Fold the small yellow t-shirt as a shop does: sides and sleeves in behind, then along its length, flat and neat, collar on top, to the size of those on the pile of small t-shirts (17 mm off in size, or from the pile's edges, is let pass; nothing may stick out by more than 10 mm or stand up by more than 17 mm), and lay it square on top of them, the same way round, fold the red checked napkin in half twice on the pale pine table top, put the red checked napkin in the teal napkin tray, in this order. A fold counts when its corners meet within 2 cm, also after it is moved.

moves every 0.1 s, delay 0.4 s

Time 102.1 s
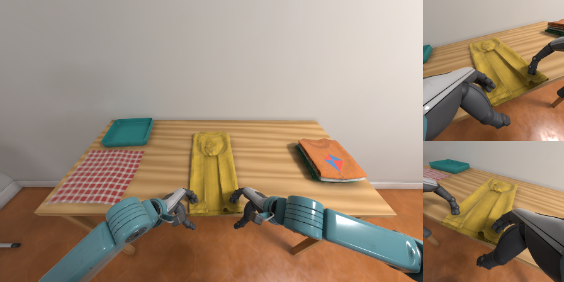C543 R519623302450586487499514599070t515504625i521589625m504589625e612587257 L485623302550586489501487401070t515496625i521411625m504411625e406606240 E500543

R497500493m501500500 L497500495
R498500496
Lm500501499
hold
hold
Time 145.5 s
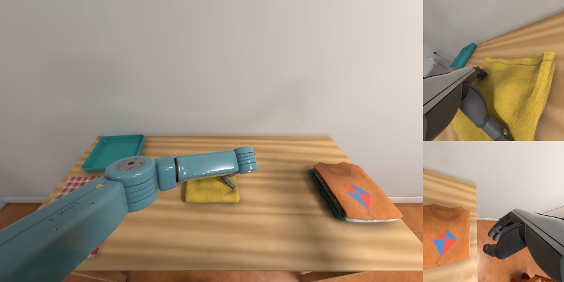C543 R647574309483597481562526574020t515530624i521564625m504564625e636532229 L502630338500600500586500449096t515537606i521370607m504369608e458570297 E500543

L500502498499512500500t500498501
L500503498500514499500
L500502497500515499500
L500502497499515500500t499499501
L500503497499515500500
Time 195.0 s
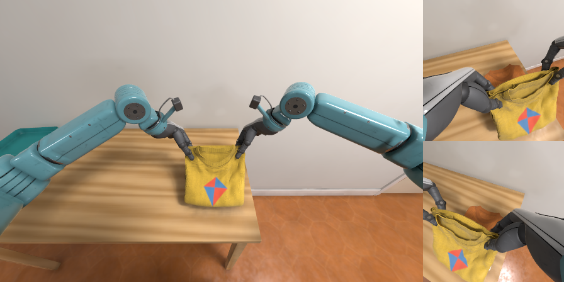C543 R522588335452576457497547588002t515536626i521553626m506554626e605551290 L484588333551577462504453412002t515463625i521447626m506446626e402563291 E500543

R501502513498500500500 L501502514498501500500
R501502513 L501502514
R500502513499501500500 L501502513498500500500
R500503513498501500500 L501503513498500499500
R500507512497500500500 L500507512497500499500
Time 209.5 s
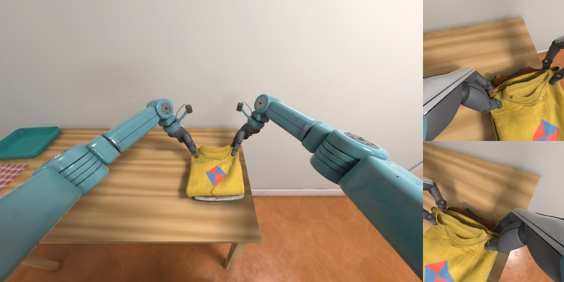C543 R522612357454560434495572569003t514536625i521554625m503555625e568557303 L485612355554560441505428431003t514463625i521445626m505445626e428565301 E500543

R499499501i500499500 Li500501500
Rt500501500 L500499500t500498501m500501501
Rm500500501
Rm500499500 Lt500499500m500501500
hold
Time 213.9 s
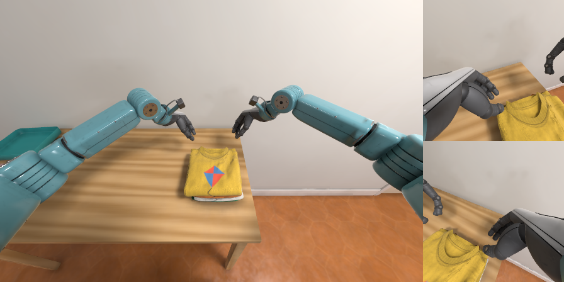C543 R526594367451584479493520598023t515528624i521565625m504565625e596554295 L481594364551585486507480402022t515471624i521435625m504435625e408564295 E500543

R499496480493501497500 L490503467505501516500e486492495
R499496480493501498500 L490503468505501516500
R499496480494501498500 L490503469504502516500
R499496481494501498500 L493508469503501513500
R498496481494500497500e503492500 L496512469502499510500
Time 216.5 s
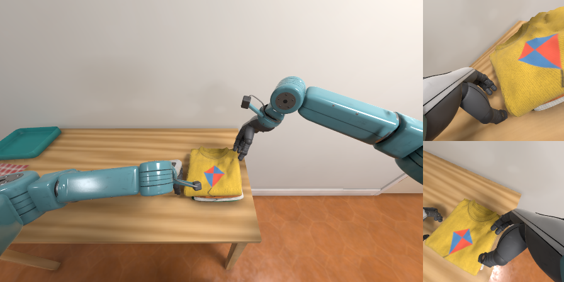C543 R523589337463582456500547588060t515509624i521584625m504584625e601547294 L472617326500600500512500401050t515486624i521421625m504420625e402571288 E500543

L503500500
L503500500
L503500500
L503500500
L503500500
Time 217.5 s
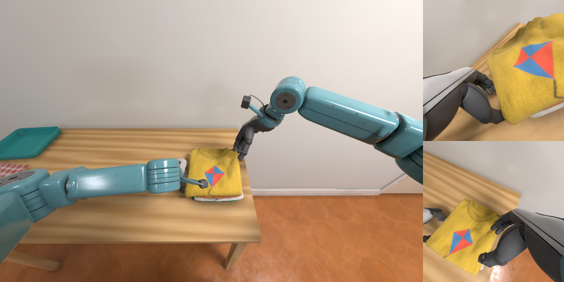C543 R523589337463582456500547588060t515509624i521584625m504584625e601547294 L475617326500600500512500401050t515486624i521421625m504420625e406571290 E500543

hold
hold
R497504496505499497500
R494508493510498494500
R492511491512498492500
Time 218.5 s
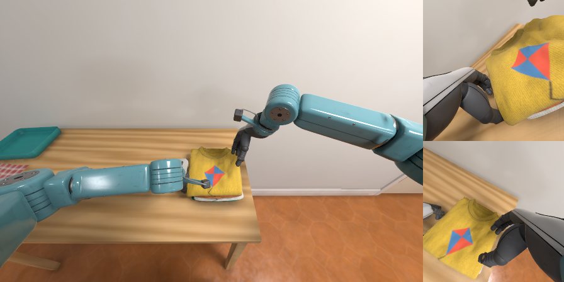C543 R520594334473591469502533595060t515509624i521584625m504584625e600548294 L476617326500600500512500401050t515486624i521421625m504420625e407572290 E500543

R493513492510499493500e489501506
R493514493508499494500
R494516494507499494500
R494516494507499493500
R495515494507500493500
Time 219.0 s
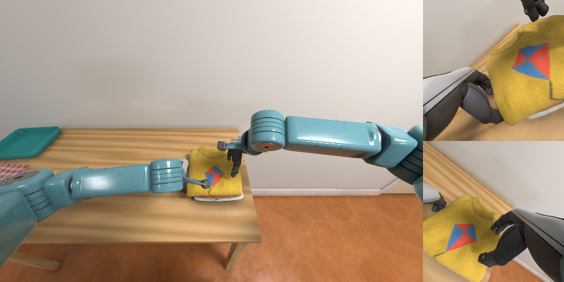C543 R517601330488599489501511599060t515509624i521584625m504584625e595548297 L476617326500600500512500401050t515486624i521421625m504420625e407572290 E500543

R495514495506500494500
R496509497
hold
hold
R501500500
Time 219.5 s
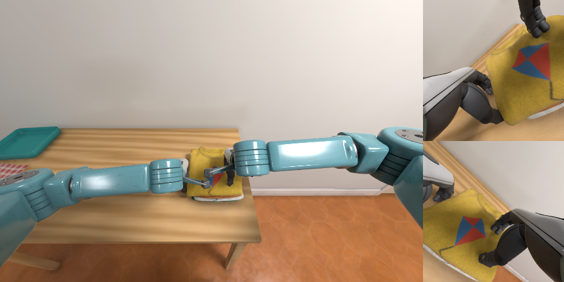C543 R515608328499600500501500600060t515509624i521584625m504584625e588552299 L476617326500600500512500401050t515486624i521421625m504420625e407572290 E500543

hold
hold
hold
hold
R500501500
R500502500
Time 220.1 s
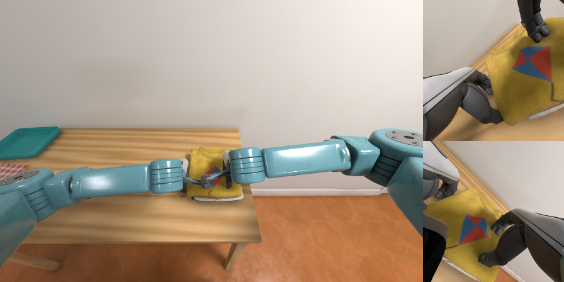C543 R514609327499600501501499600060t515509624i521584625m504584625e588553299 L476617326500600500512500401050t515486624i521421625m504420625e407572290 E500543

R500502500
R500502500
R500502500
R500502500
R500502500
R499502500
R499502500
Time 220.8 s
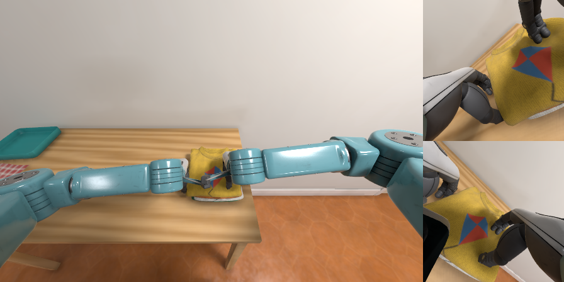C543 R514610327499600501501499600060t515509624i521584625m504584625e588553299 L476617326500600500512500401050t515486624i521421625m504420625e407572290 E500543

R500502500
hold
hold
R500502500 L501499500500500500500
hold
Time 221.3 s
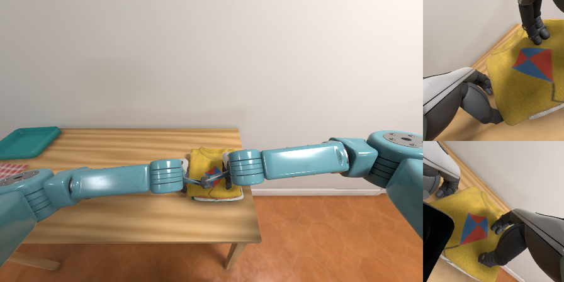C543 R514610327499600501501499600060t515509624i521584625m504584625e587554299 L476617326500600500512500401050t515486624i521421625m504420625e407572290 E500543

R500501500501500499500
L500499500
hold
Rt501500500
hold
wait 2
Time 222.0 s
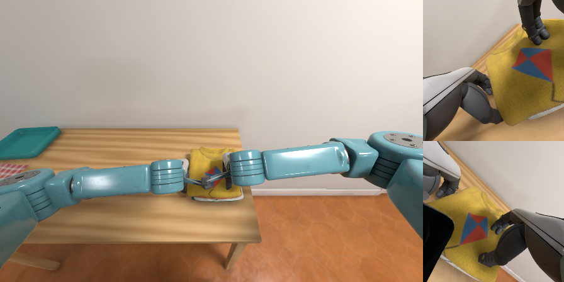C543 R514610327499600501500499600060t516509624i521584625m504584625e588554299 L476617326500600500512500401050t515486624i521421625m504420625e407572290 E500543

hold
hold
Rt500499500
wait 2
Rt499500500
hold
L498501500
L495503500
L489502499e489495496
L485500500
L483499500
L482499500
L482499500
L482498500
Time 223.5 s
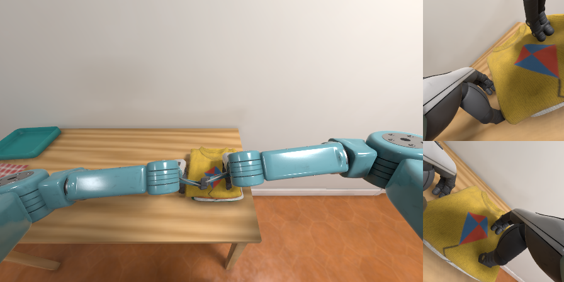C543 R514611327500600501501499600060t515509624i521584625m504584625e587554299 L473617326500600500513500401050t515486624i521421625m504420625e403570289 E500543

L482493500
Rt501499500 L480487500
L479483500
Rt501499501 L480483500
L487487500
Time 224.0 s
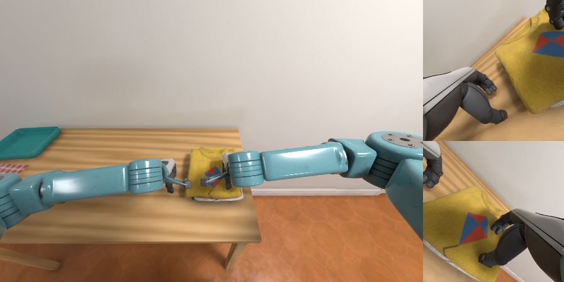C543 R514611327500600501501499600060t515509624i521584625m504584625e587554299 L463616326500600500512500401050t515486624i521421625m504420625e395568284 E500543

L494495500
Rt500498500 L499499500
Rt500504499i500496500m500498500
Rt500512499i500491500m500495500
Rt501521497i500486499m500493499
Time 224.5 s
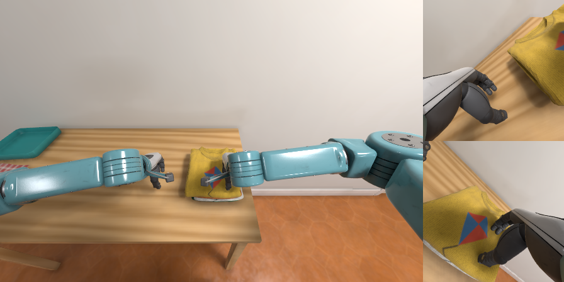C543 R514611327500600501501499600061t516509625i521584625m504584625e587554299 L455609326500600500512500401050t515486624i521421625m504420625e388563280 E500543

Rt500515498m500492499
Rt500508499i500493499m500493500
Rt499500500m500494500
R500501500t500497501i500499500
R500502500m500497501
Rt500498501
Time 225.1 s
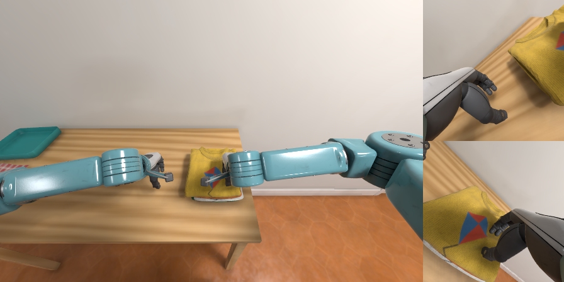C543 R514611327500600501501499600033t516526623i521571625m504577624e587554299 L455609326500600500512500401050t515486624i521421625m504420625e388563280 E500543

R500502500m500498500
R500502500
R500502500i500499501
Rt500499500i500500501m500499500
R500501499
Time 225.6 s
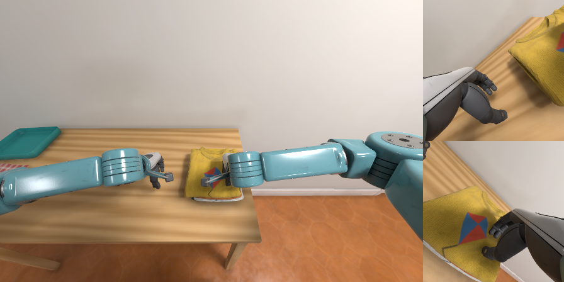C543 R514611327500600501501499600032t516524624i521570624m504571626e587554299 L455609326500600500512500401050t515486624i521421625m504420625e388563280 E500543

Rm500499500
R500501500i500499500
hold
R500502500
Rm500499500
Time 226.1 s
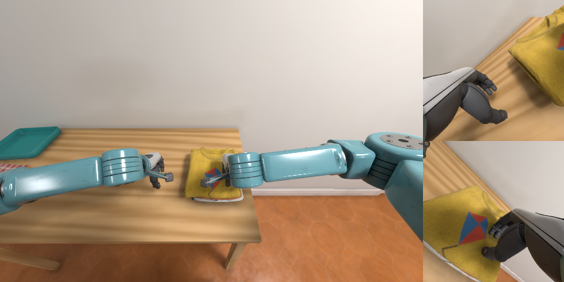C543 R514612327500600501501499600032t515523624i521569625m504570625e587555299 L455609326500600500512500401050t515486624i521421625m504420625e388563280 E500543

R500502500
R500502500
hold
hold
hold
hold
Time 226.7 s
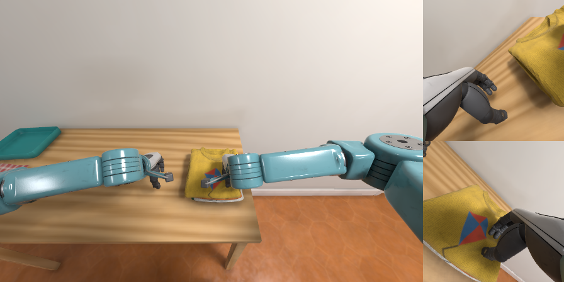C543 R514613327500600501501499600031t515523624i521568625m504569625e587555299 L455609326500600500512500401050t515486624i521421625m504420625e388563280 E500543

Ri500501500m500501500
Rt500497500i500504500m500504500
Rt500495500i500507500m500506500
Ri500507500m500506500
Rt500496500i500505500m500505500
Rt500497500i500504500
R500501500
R500502500t500498500
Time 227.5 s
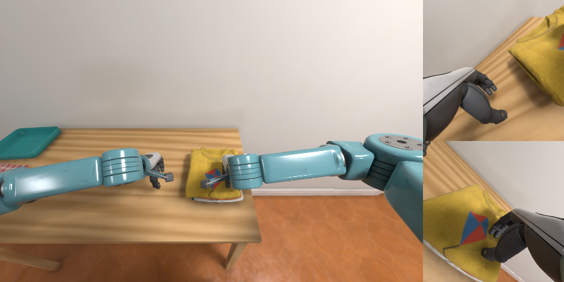C543 R514613327500600501501499600039t515520624i521573625m504574625e587555299 L455609326500600500512500401050t515486624i521421625m504420625e388563280 E500543

hold
R500502500t500498501
Rm499501501
hold
Rt500504499i500498500m500499500
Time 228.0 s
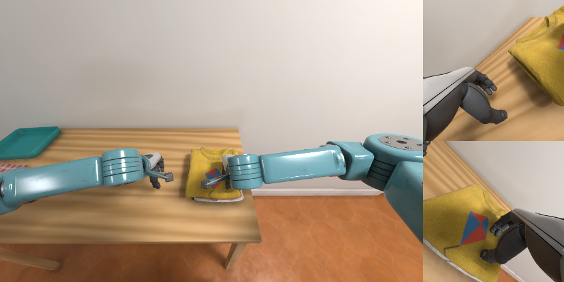C543 R514613327500600501501499600045t515517624i521577625m504577625e587556299 L455609326500600500512500401050t515486624i521421625m504420625e388563280 E500543

R500501500t500509498i500495499m500497499
Rt500509498i500494499
Rt500505500i500496500
R501501501t500501500i500499500m500499500
R501501501500499500500t500499501
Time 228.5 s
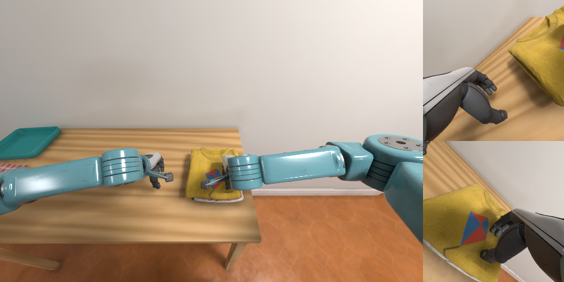C543 R514614327500600501501499600041t515520624i521576625m504576625e587556299 L455609326500600500512500401050t515486624i521421625m504420625e388563280 E500543

R502501501m500498500
R502501500500499500500t500499500
R501501500t500499500
R501501501500499500500
R502501501
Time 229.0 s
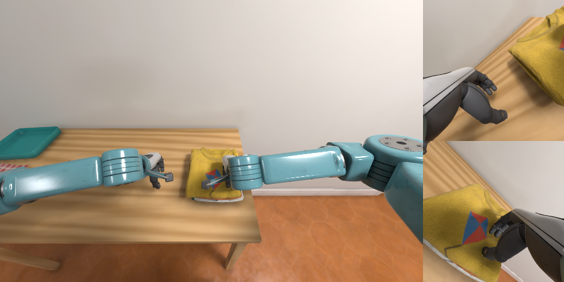C543 R515614328500600501500499600035t515523624i521572625m504574625e588556299 L455609326500600500512500401050t515486624i521421625m504420625e388563280 E500543

R502501501500499500500
R501502500500498500500i500501501
R502501501
R502501501
R502501501500499500500
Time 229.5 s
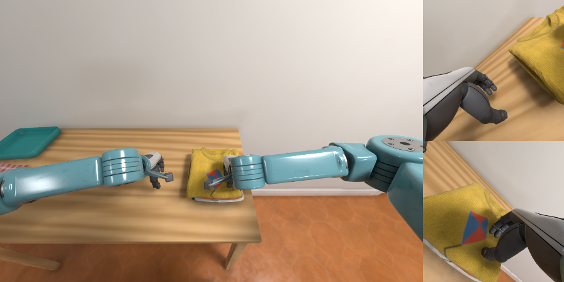C543 R515614328500600501498499600036t515522624i521572625m504574625e589556298 L455609326500600500512500401050t515486624i521421625m504420625e388563280 E500543

hold
R502501500499499500500
hold
hold
hold
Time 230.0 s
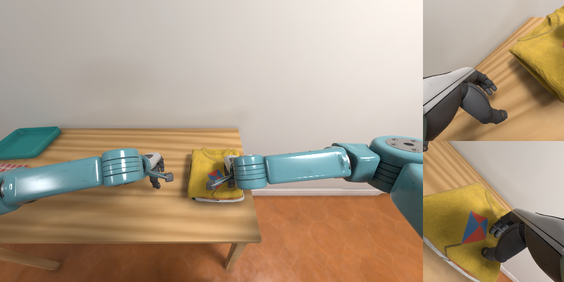C543 R516615328500600502496498600036t515522624i521573625m504574625e590556298 L455609326500600500512500401050t515486624i521421625m504420625e388563280 E500543

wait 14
R500496500
R500493500
R500491501
R500491501
R500490500
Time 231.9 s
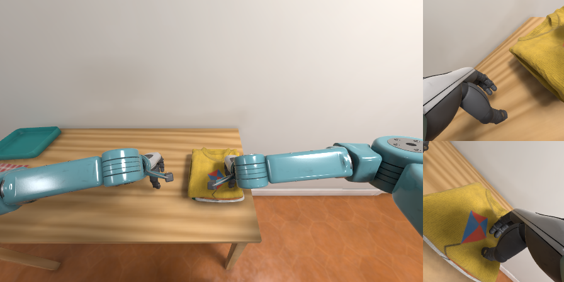C543 R516615328500600501495499600036t515522624i521573625m504574625e590555297 L455609326500600500512500401050t515486624i521421625m504420625e388563280 E500543

R500490500t500495501i500503500m500503501
R500491500
R500494500t500496500i500503500
hold
hold
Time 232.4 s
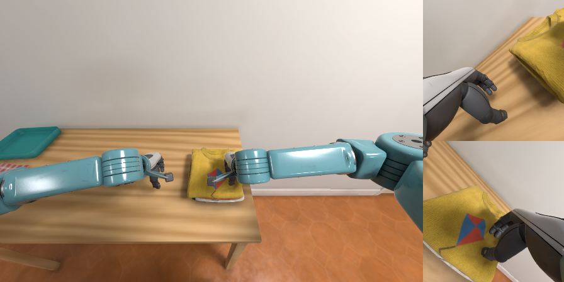C543 R516609328500600501495499600037t515521624i521573626m504574625e591553298 L455609326500600500512500401050t515486624i521421625m504420625e388563280 E500543

R502490503494502504500
R503479506488504507500t500494500i500506500m500506500
R504473508485504509500t500489500i500511500m500512500
R503474507485504509500t500488500i500512500m500512500
R504479508486504510500
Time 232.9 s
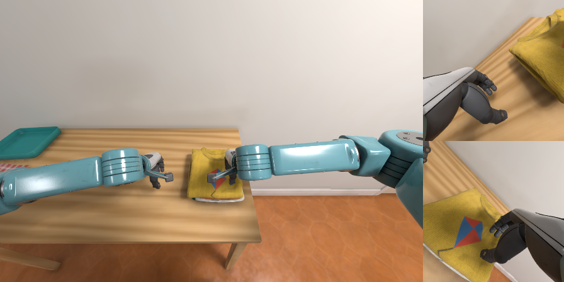C543 R517606328498600498496502600044t515517624i521576626m504576626e592552298 L455609326500600500512500401050t515486624i521421625m504420625e388563280 E500543

R505484508488504511500
R506487508489504511500
R506487507489503511500
R506487507489503510500
R505488507490503510500
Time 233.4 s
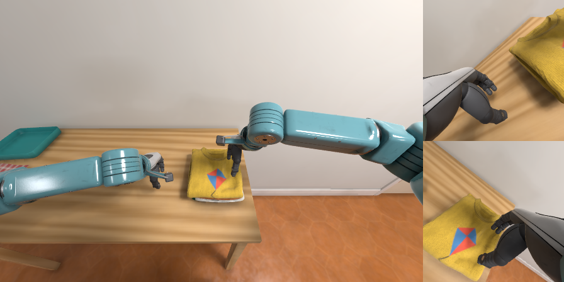C543 R518595331482595475501525597068t515505624i521589626m504589626e597548296 L455609326500600500512500401050t515486624i521421625m504420625e388563280 E500543

R503493505494502506500
R502498502498501502500
R500500500
hold
R500500500500500500500
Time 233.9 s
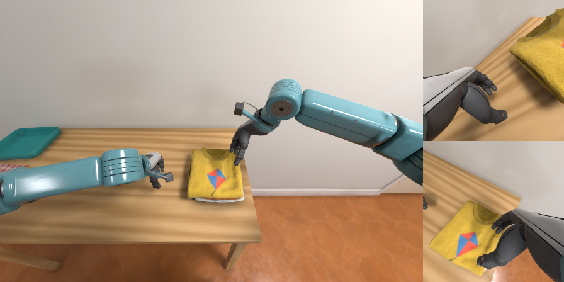C543 R520588334463584460500543590069t515505624i521589626m504589626e600548294 L455609326500600500512500401050t515486624i521421625m504420625e388563280 E500543

Lt505498501i500496500
Lt529484499i501484499m500488502
Lt549461487i503456488m500462500
Lt549441469i505447478m500441488
Lt522432456i504457476m501444477
Lt494444460i503478483m501465478
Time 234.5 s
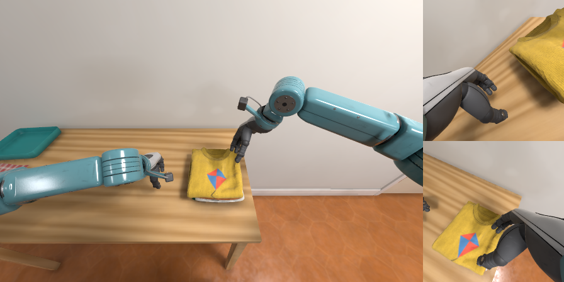C543 R520588335462583460500544590069t515505624i521589626m504589626e600548294 L455609326500600500512500401051t523483625i521415625m504418626e388563280 E500543

Lt484467477i501490490
Lt491488490m500494494
Lt492496499m500497497
R505499496502500499500 L507500500502502500500t495498500
R514498491506499496500e515493491 L519501500507505500500m500499499
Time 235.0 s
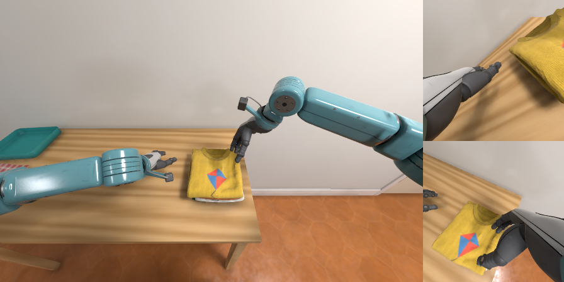C543 R520588335462583460500544590069t515505624i521589626m504589626e600548294 L455609326500600500512500401032t563401576i526359599m504350605e388563280 E500543

R521496488510498494500 L528501500510508500500
R523495487511498494500 L531501501511509500500
R522495486511498494500 L530501501512509500500
R522496486511498494500 L530502500512509500500
R521496486510498494500 L531503501511509500500e518510509
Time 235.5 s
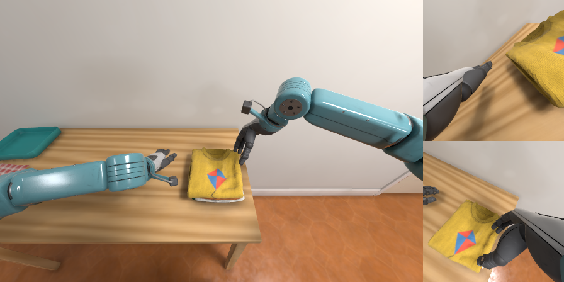C543 R525587332467588466501536593069t515505624i521589626m504589626e605546290 L462609327500600508506508401030t555396575i526356597m504347602e391566282 E500543

R518497486510499494500 L532506503511507500500e521511509
R516497487509500495500 L531508505511505499500e523513507
R515497487509500495500 L531509504511505498500e523515505
R515498487509499495500 L531510504511505498500e523515504
R515498487509499495500 L532510504511505498500e524514504
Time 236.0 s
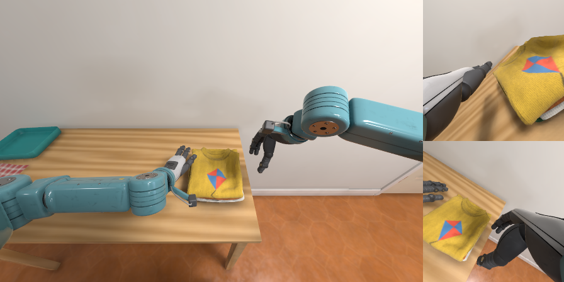C543 R536585325478596484501517599069t515505624i521589626m504589626e615544282 L478611328503596528491528404030t555396575i526356597m504347602e401572287 E500543

R512498489507499496500 L525507503509504499500
L512504501
R501500499501500500500
hold
hold
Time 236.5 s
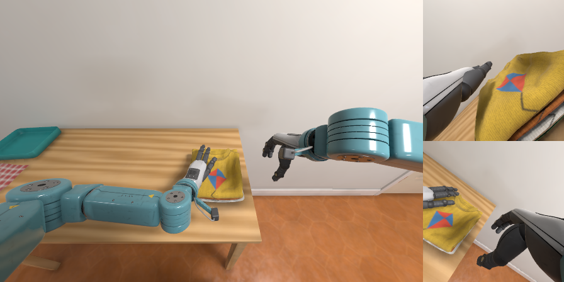C543 R544584319486599499501501600070t515505624i521589626m504589626e622543274 L494615331508589545484546413030t555396575i526356597m504347602e413579289 E500543

hold
L499502501
L498504501
L498506500
L498506500
L499506500
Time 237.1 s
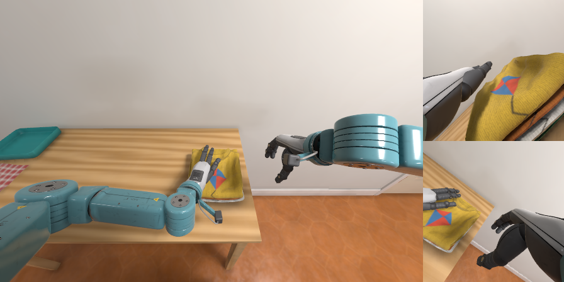C543 R545584319486599500501500600070t515505624i521589626m504589626e622543273 L495615331508588546484547413030t555396575i526356597m504347602e413579289 E500543

L499506500
L499506500
L498506500
L498506500
L498506500
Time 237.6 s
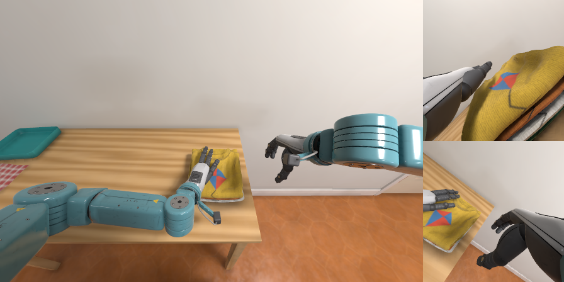C543 R545584319486599500501500600070t515505624i521589626m504589626e622543273 L494618331508588546484547413030t555396575i526356597m504347602e412580288 E500543

L498506500500499499500
L499505500
L500505500
L500505500
L500505500
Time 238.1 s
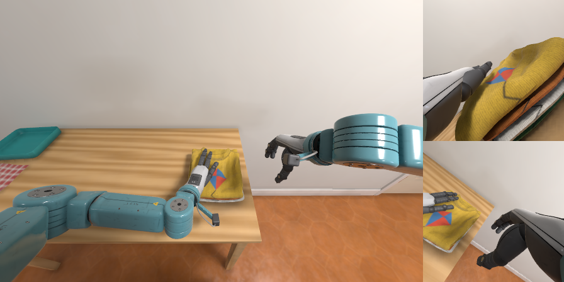C543 R545584319486599500501500600070t515505624i521589626m504589626e622543273 L493621331508588546484547413030t555396575i526356597m504347602e412582286 E500543

L500505500
L500506500
L500506500
L500505500e501499501
L500505500
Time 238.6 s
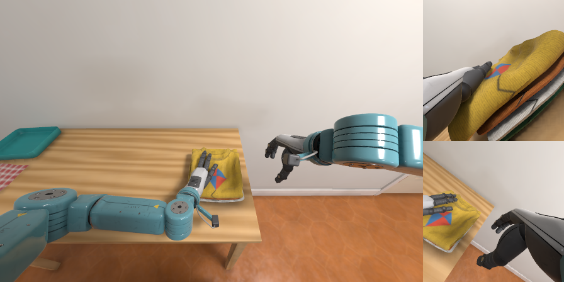C543 R545584319486599500501500600070t515505624i521589626m504589626e622543273 L493624331509588546485547413030t555396575i526356597m504347602e412583285 E500543

L500505500
L500506500
L500506500
L500506500
L500505500
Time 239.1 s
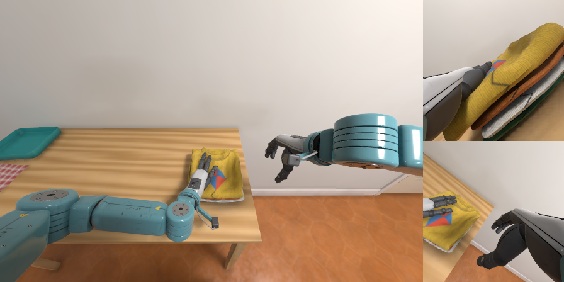C543 R545584319486599500501500600070t515505624i521589626m504589626e622543273 L493627332509588546485547413030t555396575i526356597m504347602e412583285 E500543

L500505500t501500499
L500506500
L500506500
hold
hold
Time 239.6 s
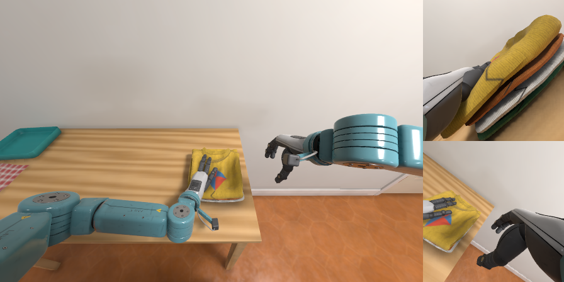C543 R545584319486599500501500600070t515505624i521589626m504589626e622543274 L493630332509588546485547413030t555396574i526356597m504346601e413585284 E500543

Li501501501m500501502
Lt501500501
L500499500
L500494500
L499490500m499502502
